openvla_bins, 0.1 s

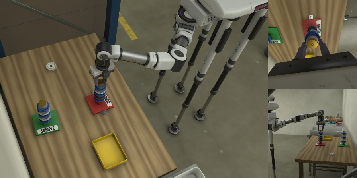R -163 -39 1558, -14 58 81, 82 -38 42, 41. Camera 1457, 14 -57 -81

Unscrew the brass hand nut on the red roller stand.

128 128 128 122 154 164 95
